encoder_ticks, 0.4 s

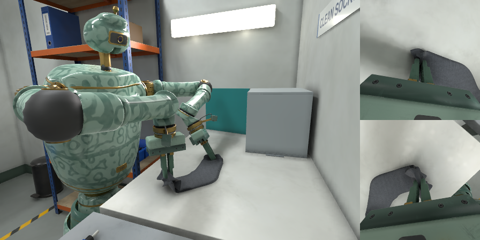R joints 107 28 -95 119 -123 102 -80, 430 -73 851, 1 2 -100, -66 -75 -2, 7. L joints 108 49 -112 136 -163 91 -94, 486 183 821, 53 0 -85, 24 -96 15, 6. Torso joints 200. Base. Camera 746 -562 1137, -47 86 -20, 88 47 -3
3261,2370,965,3401,645,3207,1142,7,3275,2602,776,3593,191,3089,977,6,200,0,0,2048

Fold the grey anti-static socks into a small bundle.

3298,2292,1000,3274,692,3179,996,8,3266,2679,776,3618,188,2955,1050,6,200,0,0,2048
